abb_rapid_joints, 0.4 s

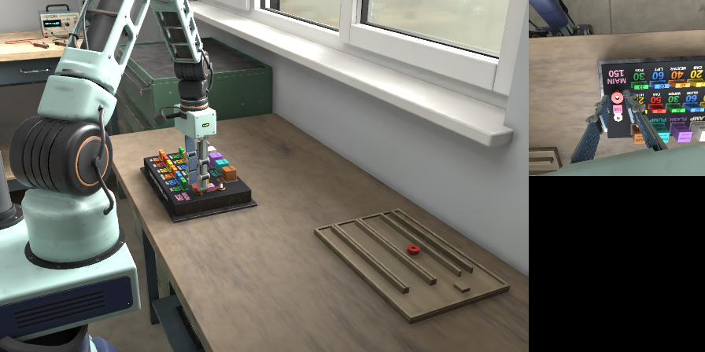R joints -43 38 8 102 -8 41 44, 352 382 86, 0 0 -100, -21 98 0, 31. Torso joints 370. Base. Camera -15 -785 645, 39 82 -41, 91 -42 0
MoveAbsJ [-43.4,37.7,8.5,102.0,-7.8,40.9,43.8], vmax, fine, tool0;
g_MoveTo 31.0;
Set_torso [369.6];
Set_base [0.0,0.0,0.0];

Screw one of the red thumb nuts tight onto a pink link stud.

MoveAbsJ [-42.4,38.0,9.8,102.1,-9.3,40.7,38.8], vmax, fine, tool0;
Set_base [0.0,0.1,0.0];
